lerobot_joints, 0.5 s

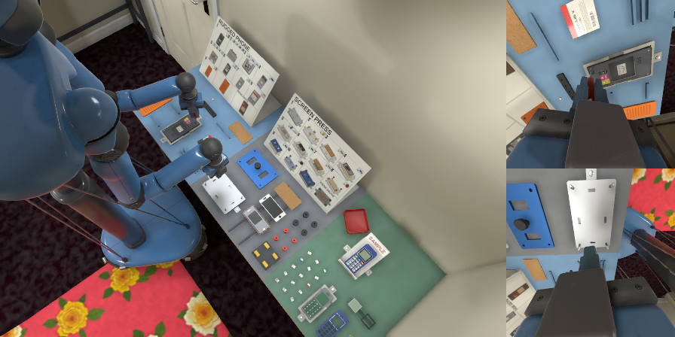R joints 12 -12 125 0 -112 69, 367 -271 135, 0 0 -100, -99 -15 1, 0. L joints -27 7 99 -1 -105 -94, 462 39 102, 0 0 -100, -87 50 0, 14. Torso joints 792. Base. Camera 151 -775 1407, 25 31 -92, 79 -62 0
{"right_j1.pos": 11.8, "right_j2.pos": -12.4, "right_j3.pos": 125.5, "right_j4.pos": 0.0, "right_j5.pos": -111.9, "right_j6.pos": 69.3, "right_grip.pos": 0, "left_j1.pos": -26.5, "left_j2.pos": 7.0, "left_j3.pos": 99.2, "left_j4.pos": -0.6, "left_j5.pos": -105.1, "left_j6.pos": -93.7, "left_grip.pos": 15, "t1.pos": 792.3, "forward.pos": 0.0, "left.pos": 0.0, "turn_left.pos": 0.0}

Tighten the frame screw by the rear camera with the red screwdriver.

{"right_j1.pos": 11.8, "right_j2.pos": -12.4, "right_j3.pos": 125.4, "right_j4.pos": 0.0, "right_j5.pos": -111.9, "right_j6.pos": 69.4, "right_grip.pos": 0, "left_j1.pos": -26.2, "left_j2.pos": 7.2, "left_j3.pos": 98.9, "left_j4.pos": -0.3, "left_j5.pos": -104.9, "left_j6.pos": -28.5, "left_grip.pos": 1, "t1.pos": 792.3, "forward.pos": 0.1, "left.pos": -0.1, "turn_left.pos": 0.0}
